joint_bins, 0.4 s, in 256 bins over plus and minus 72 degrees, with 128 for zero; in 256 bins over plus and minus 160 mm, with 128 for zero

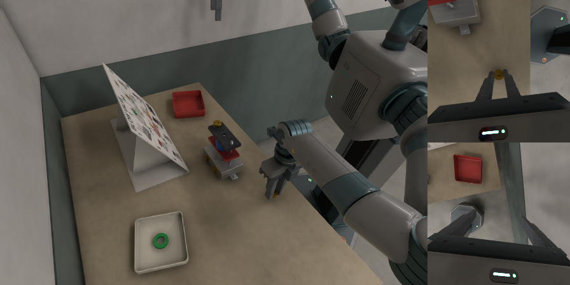R joints -18 131 26 87 128 -94 14, 522 -500 347, 0 0 -100, 0 -100 0, 128. L joints 99 53 -102 135 90 -83 12, 437 237 32, 0 0 -100, -94 -35 0, 28. Torso joints 630. Base. Camera 705 638 694, -12 -70 -71, -99 15 2

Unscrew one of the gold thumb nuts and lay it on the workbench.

128 128 128 128 128 128 128 255 128 128 126 128 127 130 128 40 128 128 128 128
